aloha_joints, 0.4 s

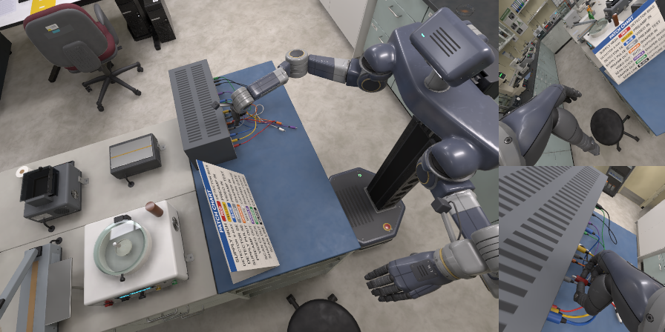R joints 36 86 -78 62 54 -102 117, 621 -335 985, 19 19 -96, -6 -98 -21, 1, tips 18 35 106, 19 56 108, 7 45 62, -10 44 55, -22 42 51. L joints 81 98 -30 86 90 -113 9, 377 432 1260, 0 0 -100, -100 0 0, 96, tips 15 12 123, 21 -106 124, 4 -106 125, -13 -107 122, -28 -104 102. Torso joints 566. Base. Camera 640 438 1994, -2 -47 -88, -96 26 -12
[1.416, 1.714, -0.528, 1.507, 1.568, -1.977, 0.150, 1.00, 0.015, 0.012, 0.123, 0.021, -0.106, 0.124, 0.004, -0.106, 0.125, -0.013, -0.107, 0.122, -0.028, -0.104, 0.102, 0.633, 1.496, -1.362, 1.075, 0.936, -1.775, 2.050, 0.01, 0.018, 0.035, 0.106, 0.019, 0.056, 0.108, 0.007, 0.045, 0.062, -0.010, 0.044, 0.055, -0.022, 0.042, 0.051, 0.566, 0.000, 0.000, 0.000]

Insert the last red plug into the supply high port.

[1.416, 1.714, -0.528, 1.507, 1.568, -1.977, 0.150, 1.00, 0.015, 0.012, 0.123, 0.021, -0.106, 0.124, 0.004, -0.106, 0.125, -0.013, -0.107, 0.122, -0.028, -0.104, 0.102, 0.636, 1.502, -1.373, 1.074, 0.946, -1.758, 2.037, 0.00, 0.019, 0.042, 0.103, 0.020, 0.049, 0.104, 0.007, 0.045, 0.062, -0.010, 0.044, 0.055, -0.022, 0.042, 0.051, 0.566, 0.000, 0.000, 0.000]
